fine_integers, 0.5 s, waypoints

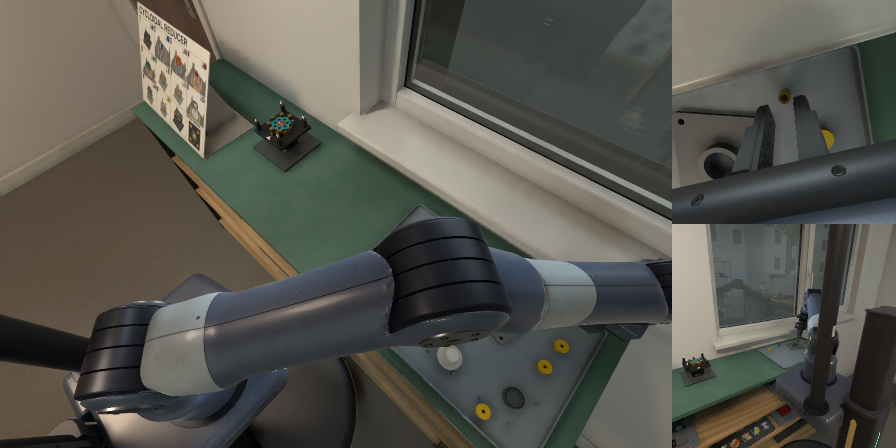R 609 -409 62, 21 0 -98, 2 -100 1, 20. Base. Camera 208 -234 691, 32 40 -86, 70 -71 -7
60896,-40933,6220,31202,259,3265,1965,0,0,0

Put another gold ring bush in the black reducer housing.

61709,-40971,3372,31206,255,3259,1965,3,3,0
